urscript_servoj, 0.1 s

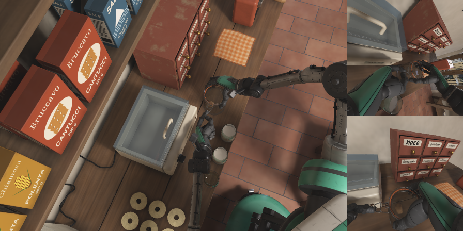R joints -13 138 -27 115 144 11 32, 477 -437 96, 29 37 -88, 80 -60 1, 83, tips 17 -1 125, 22 97 125, 5 96 125, -12 93 121, -27 93 108. L joints 73 -3 -83 73 80 -31 95, 427 -332 132, -44 -87 -20, -79 27 54, 0, tips 33 -78 95, 28 -110 122, 5 -41 64, -10 -37 59, -22 -37 55. Torso joints 270. Camera 334 79 1305, 21 -29 -93, -92 -39 -8
servoj([-0.2307, 2.4013, -0.4782, 2.0062, 2.5180, 0.1872, 0.5538]) # right
rq_move(35) # right
set_thumb([0.017, -0.001, 0.125]) # right
set_index([0.022, 0.097, 0.125]) # right
set_middle([0.005, 0.096, 0.125]) # right
set_ring([-0.012, 0.093, 0.121]) # right
set_little([-0.027, 0.093, 0.108]) # right
servoj([1.2775, -0.0474, -1.4450, 1.2668, 1.3935, -0.5444, 1.6637]) # left
rq_move(255) # left
set_thumb([0.033, -0.078, 0.095]) # left
set_index([0.028, -0.110, 0.122]) # left
set_middle([0.005, -0.041, 0.064]) # left
set_ring([-0.010, -0.037, 0.059]) # left
set_little([-0.022, -0.037, 0.055]) # left
set_torso([0.270])

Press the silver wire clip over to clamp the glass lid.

servoj([-0.2743, 2.3786, -0.4585, 1.9849, 2.5172, 0.1860, 0.5508]) # right
rq_move(73) # right
set_thumb([0.016, 0.030, 0.126]) # right
set_index([0.021, 0.078, 0.127]) # right
set_middle([0.004, 0.087, 0.126]) # right
set_ring([-0.012, 0.091, 0.121]) # right
set_little([-0.028, 0.095, 0.107]) # right
servoj([1.3532, -0.0619, -1.4881, 1.2494, 1.4693, -0.5260, 1.6764]) # left
set_thumb([0.033, -0.079, 0.095]) # left
set_index([0.029, -0.110, 0.121]) # left
set_little([-0.022, -0.037, 0.056]) # left
